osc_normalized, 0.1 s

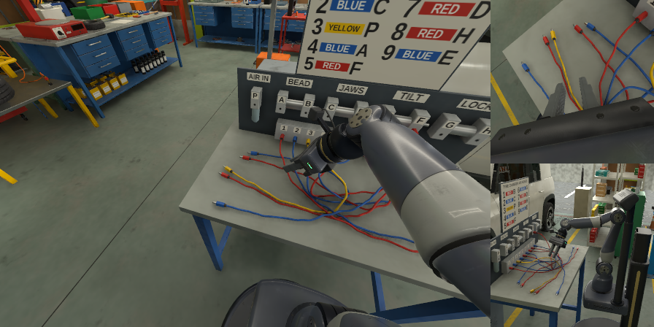R 391 157 156, 25 53 -81, 91 -41 1, 27. Base. Camera 17 177 531, 66 20 -73, 29 -96 0

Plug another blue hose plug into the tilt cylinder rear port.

[-0.068, 0.128, -0.028, -0.002, 0.012, 0.092, 0.51, 0.000, 0.000, 0.000]
